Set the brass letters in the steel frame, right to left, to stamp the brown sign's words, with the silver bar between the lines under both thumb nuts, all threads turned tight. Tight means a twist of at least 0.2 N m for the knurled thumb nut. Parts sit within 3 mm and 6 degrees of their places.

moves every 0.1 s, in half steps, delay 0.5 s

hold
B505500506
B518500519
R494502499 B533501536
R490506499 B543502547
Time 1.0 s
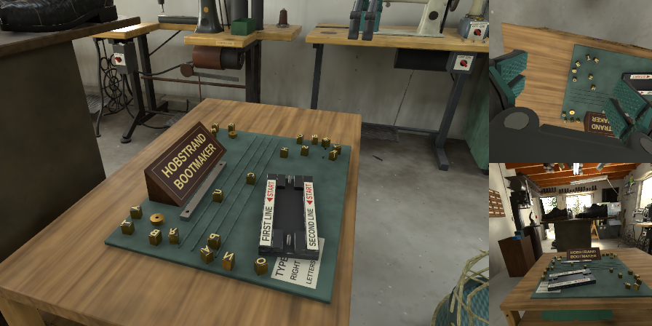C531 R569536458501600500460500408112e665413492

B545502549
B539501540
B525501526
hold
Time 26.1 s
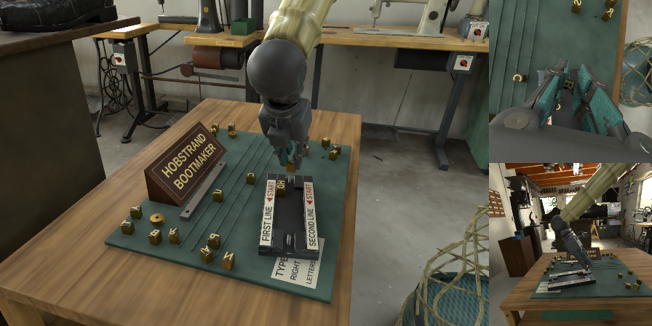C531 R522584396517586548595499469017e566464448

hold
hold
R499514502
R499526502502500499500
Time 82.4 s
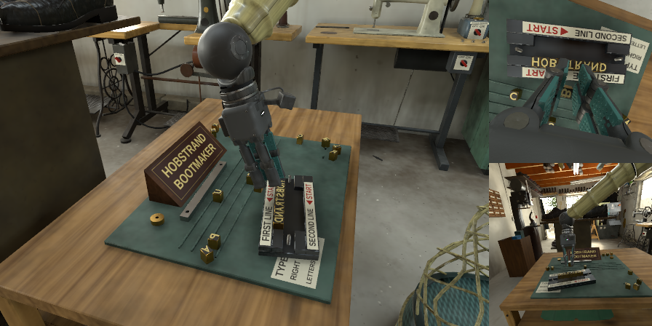C531 R512584382531594487460501408017e565469466

R519506514500550500500e527458468
R512506509500530500500e514476479
R505502505501514498500e508488488
R501500502502504501500
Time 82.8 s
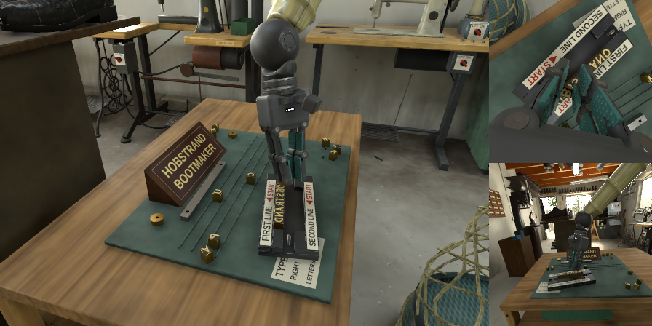C531 R523585386511594467405500469017e576450471

hold
R501500498500500500500
hold
R500512500
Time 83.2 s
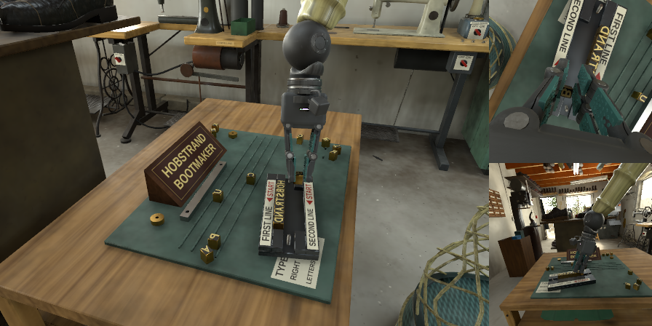C531 R527587389497594466401501511017e583439464

R499524502
R500528500
R500522500
R503514503
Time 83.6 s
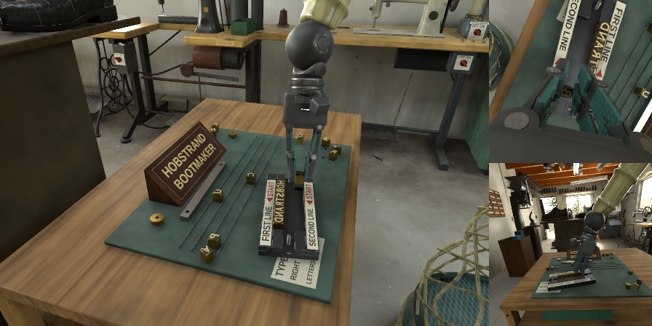C531 R527587389497594466401501511017e583439463

R507506506
R505504504
R504506501
R502506501
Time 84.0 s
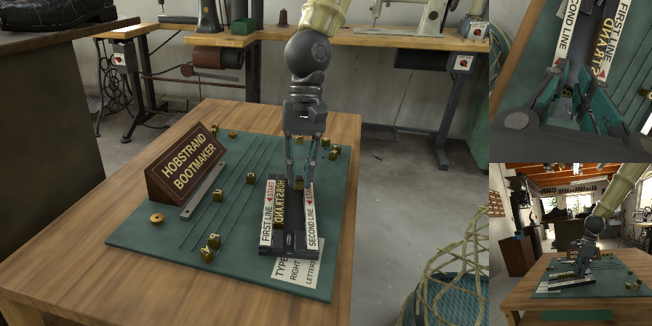C531 R527592389497594466401501511017e581442462

hold
hold
R502500501500500500510
R501500498500500500509
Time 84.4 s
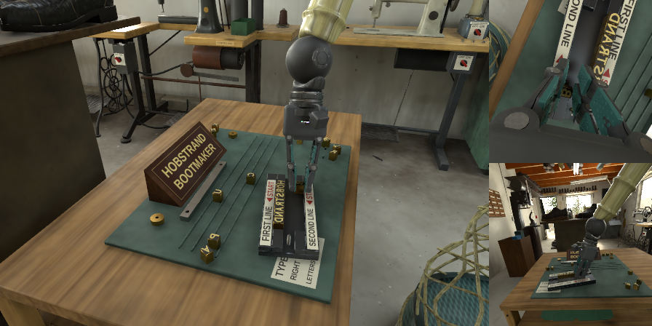C531 R528593390496594466401500511017e581442463

hold
hold
hold
hold
